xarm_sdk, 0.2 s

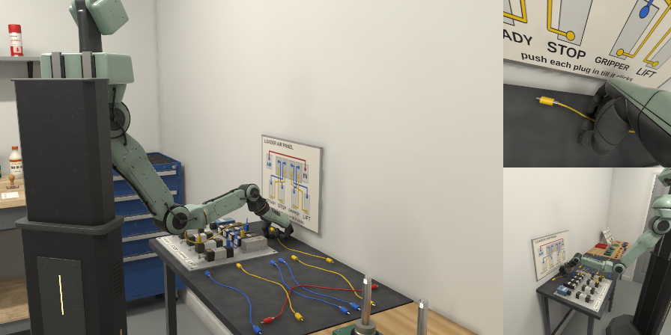R 653 -403 -11, 24 8 -97, 32 -95 0, 7, tips 23 38 128, 24 75 130, 8 52 89, -14 48 79. Base. Camera -1187 -768 651, 95 24 -19, 25 -97 0
arm.set_servo_cartesian([652.8, -402.7, -11.4, -180.0, -15.0, 18.8])
arm.set_gripper_position(50)
arm.move_thumb(22.6, 37.7, 127.8)
arm.move_index(24.1, 74.7, 130.1)
arm.move_middle(8.3, 52.4, 88.7)
arm.move_ring(-13.5, 48.1, 79.0)
base.move(0.0, 0.0, 0.0)

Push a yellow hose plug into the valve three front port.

arm.set_servo_cartesian([652.7, -403.4, -12.0, -180.0, -15.0, 18.8])
arm.set_gripper_position(60)
arm.move_thumb(21.8, 37.4, 128.9)
arm.move_index(23.0, 74.4, 130.3)
arm.move_middle(8.2, 52.5, 89.2)
arm.move_ring(-13.5, 48.2, 79.5)
